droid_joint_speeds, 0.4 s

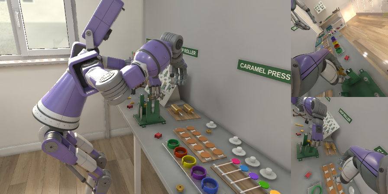R joints 136 89 -78 109 111 -81 -15, 418 -351 321, 0 0 -100, 76 65 0, 38, tips 15 20 124, 21 73 125, 4 73 126, -13 74 122. L joints 101 15 -68 106 80 -78 -4, 404 -115 178, 0 7 -100, -1 100 7, 20, tips 15 -28 124, 21 -63 126, 4 -63 125, -12 -60 122. Torso joints 403. Base. Camera -25 -1156 592, 33 88 -35, 94 -34 1

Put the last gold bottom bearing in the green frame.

[0.00, 0.00, 0.00, 0.00, 0.00, 0.00, 0.00, 0.60, 0.000, 0.000, 0.000, 0.000, 0.000, 0.000, 0.000, 0.000, 0.000, 0.000, 0.000, 0.000, -0.03, -0.01, -0.02, -0.04, 0.05, -0.01, -0.13, 0.94, 0.000, 0.000, 0.000, 0.000, 0.000, 0.000, 0.000, 0.000, 0.000, 0.000, 0.000, 0.000, 0.000, 0.000, 0.000, 0.000]
